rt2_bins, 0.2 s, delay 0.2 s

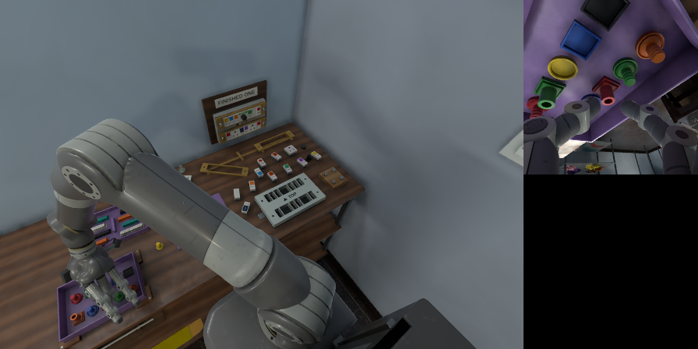R 423 425 52, -39 26 -88, -80 -56 19, 25, tips 0 -25 176, 30 120 161, 0 23 178, -30 123 158. Base. Camera 5 114 842, 54 -36 -76, -55 -83 0

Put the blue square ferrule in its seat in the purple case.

0 125 96 138 122 122 125 209 128 128 128 128 127 128 128 129 128 128 128 128 128 128 128
